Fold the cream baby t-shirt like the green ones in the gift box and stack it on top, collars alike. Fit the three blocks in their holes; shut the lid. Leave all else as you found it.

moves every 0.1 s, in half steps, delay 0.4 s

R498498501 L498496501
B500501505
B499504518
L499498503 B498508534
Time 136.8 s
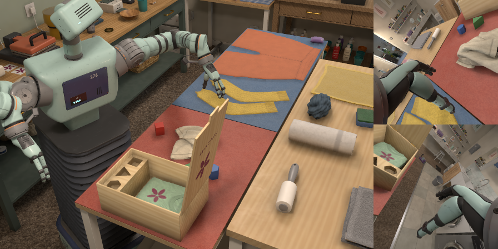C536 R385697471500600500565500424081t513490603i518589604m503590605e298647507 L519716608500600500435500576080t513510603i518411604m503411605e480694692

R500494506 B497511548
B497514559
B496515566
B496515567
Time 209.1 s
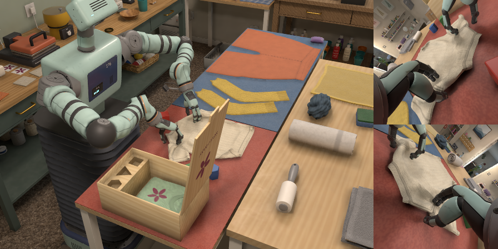C536 R477747566503600500600497496038t513514604i518565605m504565605e427685498 L498747606502600497444503583039t513487605i518436605m504435605e488707701

R495464496499494498500 L497464504500506500500
R496464493500488500500 L503466505500514500500
R496462488500482500500 L509466509500522500500
R497460481500478500500 L514464513500524500500
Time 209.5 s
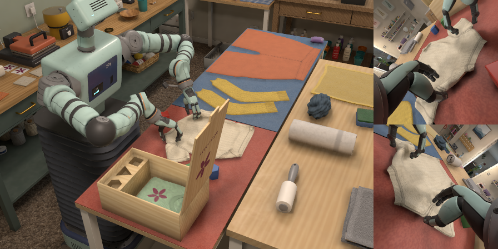C536 R476742566504600500600496496038t513514604i518565605m504565605e427681497 L497742607502600497444503583039t513487605i518436605m504435605e489702702

R497462472500476500500 L520464517500526500500
R497464468500476500500 L526466520500526500500
R498466462501476502500 L533468524500526500500
R500468457500478500500 L538472525500524500500
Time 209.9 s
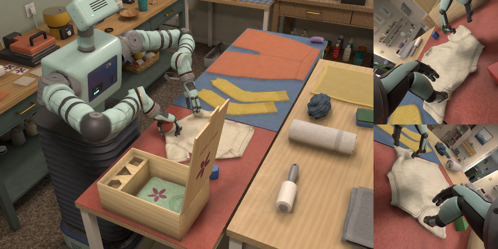C536 R476734564504600500600496507038t513514604i518565605m504565605e422675493 L499735609502600497455503589039t513487605i518436605m504435605e489694705

R501474454500478500500 L541476526500524500500
R502478452500480500500 L542480528500522500500
R505480453500482500500 L542484528499520498500
R504482455500484500500 L538488525501518497500
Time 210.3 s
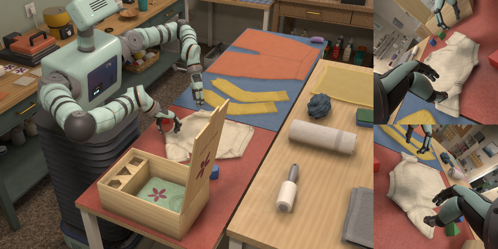C536 R476727556503600501597496525038t513514604i518565605m504565605e411671487 L506728613501600497473503596039t513487605i518436605m504435605e486687710

R502486461500486500500 L534490523502516499500
R501490468500488500500 L528492519500514500500
R499494480 L515496510
R497498495499498498500 L504498503
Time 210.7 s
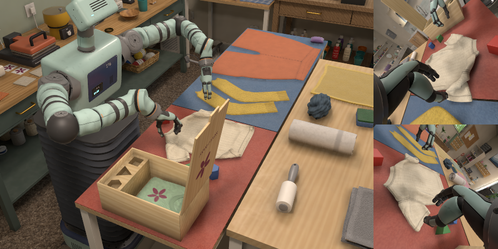C536 R477723546503600502592496539038t513514604i518565605m504565605e402668483 L515725619500600496489504599039t513487605i518436605m504435605e485685711

R497498499 L498498501502500499500
hold
hold
R498502501500494500500 L489502501500496500500
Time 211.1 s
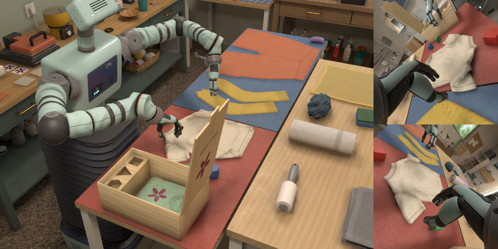C536 R477721540503600502589496545038t513514604i518565605m504565605e399668482 L520724622500600496497504600039t513487605i518436605m504435605e486686710

R497508499500488500500 L480506501500492500500
R497514499500484500500 L475510500499490498500
R499518498502480499500 L471514501497486499500
R499522498501478497500 L470520500497484499500
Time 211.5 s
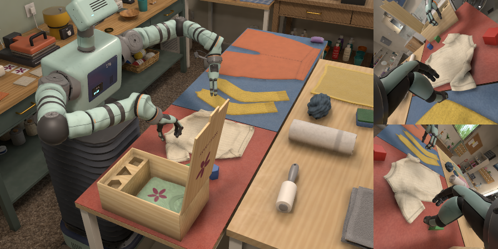C536 R477722540504600502589496546038t513514604i518565605m504565605e399668482 L520724622500600497496503600039t513487605i518436605m504435605e485686710

R499526498501476497500 L470524500497484499500
R499530498502472499500e506524499 L471528501498484501500
R499534498502472499500 L474530502498482501500
R497536499501474497500 L480532501497482499500
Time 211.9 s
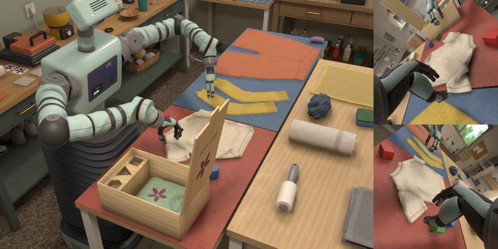C536 R478726540504600503582495557038t513514604i518565605m504565605e399672482 L515728622501600496487504599039t513487605i518436605m504435605e482684714

R497538499501476497500 L485534501497486499500
R497538499502484499500 L489534501500492500500
R497540499500494500500 L492534502
R497538499 L495534503
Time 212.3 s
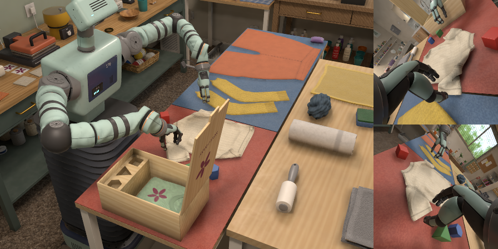C536 R478733540504600505568494573038t513514604i518565605m504565605e400679482 L510735623502600494474506596039t513487605i518436605m504435605e479684716

R498534501 L496532502
R498530501 L496526502
R498524501 L496520500
R497514499 L497510499
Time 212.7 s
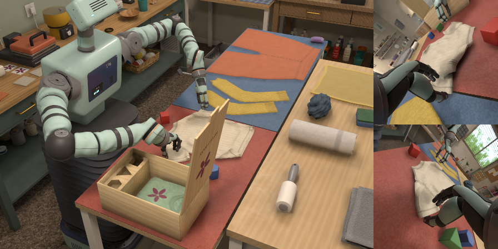C536 R478742539504600506561493579038t513514604i518565605m504565605e401685482 L508743623502600494469506595039t513487605i518436605m504435605e479689717

L497502499
Lt500499500
hold
Rt500503500i500497500m500498500 Lt501497500i500502501m500502501
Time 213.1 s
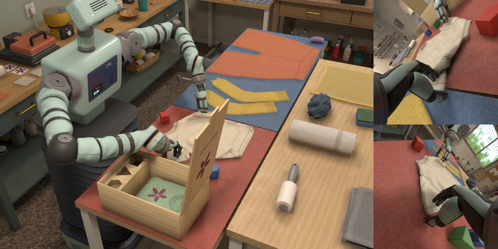C536 R478749540504600506561493579038t513514604i518565605m504565605e402688483 L508749623502600494469506595039t513487605i518436605m504435605e478693716

Rt500505500i500495500m500495500 Lt501495500i500504501m500504501
Li500505500m500504500
Ri500495500m500495500 Li500506500m500505500
Rt500505500i500495500m500495500 Lt500495500i500507500m500506500
Ri500495500 Lt500495500i500506500
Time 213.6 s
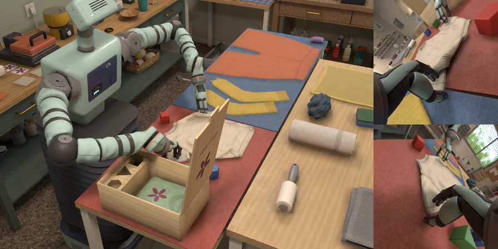C536 R478749539504600505561493579036t513515604i518564605m504564605e402688483 L508749623502600494469506595038t512486605i518436605m504436605e479693716

Rt500505500i500495500m500495500 Lt500495500i500507500m500505500
Rt500505500i500495500m500495500 Lt500494500i500507500m500506500
Rt500505500i500495500 Lt500494500i500506500m500506500
Rt500506500i500495500m500495500 Lt500493500i500507500m500506500
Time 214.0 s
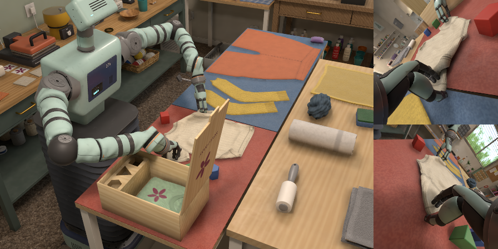C536 R478749539504600505561493579027t513518605i518558605m504558605e402688483 L508749623502600494469506595029t512484605i518443606m504442606e479693716

Rt500506500i500495500m500495500 Lt500493499i500507499m500506499
Rt500506500i500495500 Lt500492499i500507499m500506499
Rt500507500i500494500m500495500 Lt500492500i500507499m500505500
Rt500507499i500494500m500495500 Lt500494500i500505499m500504500
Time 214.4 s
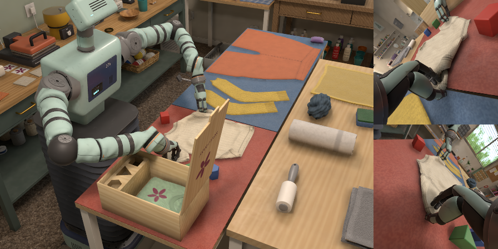C536 R478749539504600505561493579018t513521605i518552605m504553605e402688483 L508749623502600494469506595018t512480605i518450606m504448606e479693716

Rt500508499i500494499m500495500 Lt500494500i500505499m500504501
Rt500507500i500493499m500495500 Lt500492499m500505500
R498498501t500505500i500494498m499495500 Lm500505500
Rt500506500m499495500 Lt501492499m500505499
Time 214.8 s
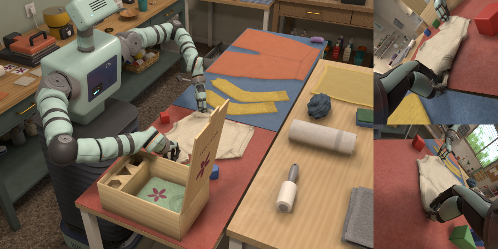C536 R478749539504600505561493579008t513526605i518547606m504548605e402688483 L508749623502600494469506595005t512473605i518457606m504455605e478693716

Rt500507499i500497499
Rt501518493i498491496m501495497 Lt502483494i498511495m500505497
Rt503531485i497482491m501490494 Lt504471486i496519490m501509494
Rt505539477i496475486m502487492 Lt506462478i494525485m501513492
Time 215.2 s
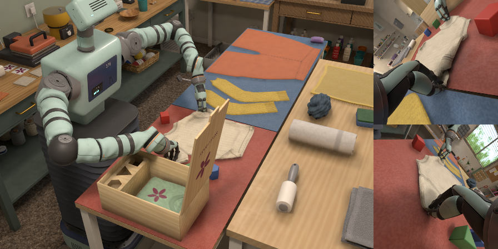C536 R478749540505600506561493579000t513531606i518542605m503543606e402688483 L508749623502600494469506595000t512470605i519459605m504459606e479693716

Li493522487m502512493
Li494523486
hold
hold
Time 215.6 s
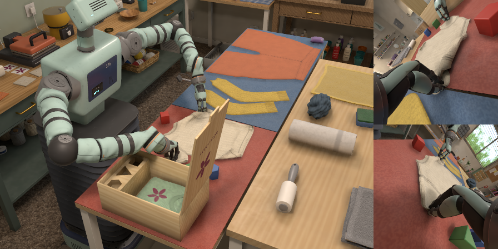C536 R478749540505600506561493579000t513533605i518542605m505541606e402688483 L508749623502600494469506595000t512467605i520461605m503461605e478693716

R498496501t506537478 L499492503500506500500
R498494501 L502486504500514500500
R499490503 L505482504500520500500
R499488503i496477486 L505482506500522500500
